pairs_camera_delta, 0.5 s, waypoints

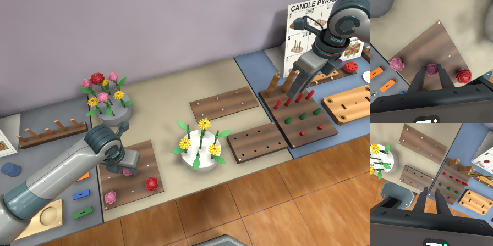R 341 -97 668, 2 48 88, 82 -51 26, 26. L -205 172 784, 2 48 88, 99 13 -10, 40. Base. Camera 793, -2 -48 -88

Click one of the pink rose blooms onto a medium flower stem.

R: position x=+1 y=+0 z=+0 rotation rx=+0.1 ry=+0.2 rz=+0.0 | L: position x=+14 y=-32 z=-48 rotation rx=-0.1 ry=+0.0 rz=+0.6 grip=-8 | base forward=+0 left=+0 turn_left=+0.0
